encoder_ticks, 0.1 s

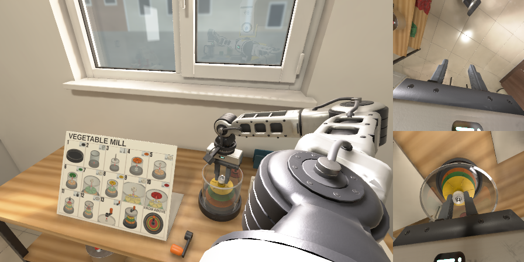R joints 95 112 -113 106 -97 73 -95, 228 -547 918, 0 1 -100, 100 1 0, 25. L joints 93 62 -69 121 104 -110 91, 350 251 1138, 0 0 -100, -50 87 0, 49. Torso joints 476. Base. Head -62 29. Camera 82 -80 1375, 41 -77 -49, -88 -47 0
3131,3322,760,3250,947,2880,964,25,3110,2759,1264,3424,3234,801,3087,49,476,0,0,2048,1342,2380

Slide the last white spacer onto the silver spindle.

3126,3316,745,3245,945,2860,965,1,3110,2759,1264,3424,3234,801,3087,49,476,0,0,2048,1342,2380
